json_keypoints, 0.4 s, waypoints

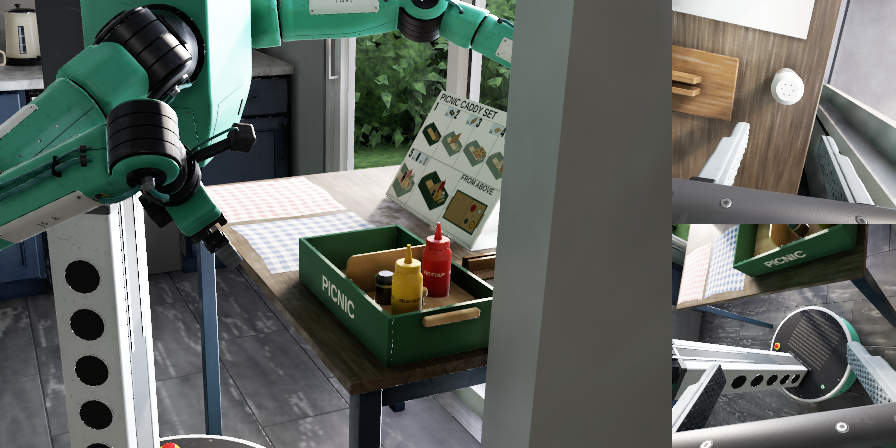R 219 -467 292, 10 74 -66, 62 -57 -55, 110. L 796 233 147, -4 7 -100, 87 49 0, 62. Base. Camera 476 -1405 630, -10 94 -33, 99 11 1
{"right": {"points": [207.0, -556.2, 371.5, 178.3, -430.2, 327.6, 258.8, -503.7, 256.7]}, "left": {"points": [800.6, 224.5, 266.4, 831.4, 253.1, 146.7, 759.7, 212.8, 146.9]}, "base": [0.0, 0.0, 0.000]}

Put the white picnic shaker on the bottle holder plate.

{"right": {"points": [207.2, -555.8, 371.7, 178.5, -429.9, 327.7, 259.0, -503.3, 256.8]}, "left": {"points": [792.4, 238.2, 250.4, 823.0, 266.8, 130.6, 751.3, 226.4, 130.9]}, "base": [0.0, 0.1, 0.001]}
